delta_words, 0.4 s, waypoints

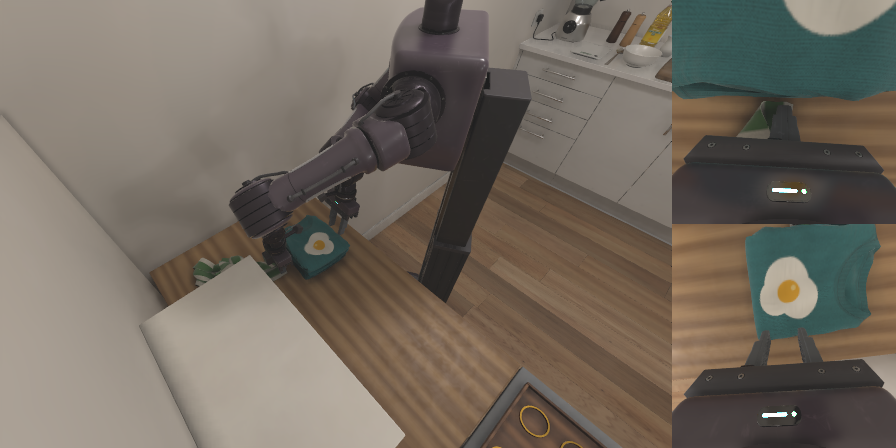R -20 803 695, -21 97 -16, -62 0 79, 39. L -207 907 599, 0 100 1, 57 0 -82, 0. Base. Camera 1725, -2 75 66, 100 3 0

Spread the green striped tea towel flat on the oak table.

R right 0 L left 1 up 39 near 4 tipaway 0 B500500500
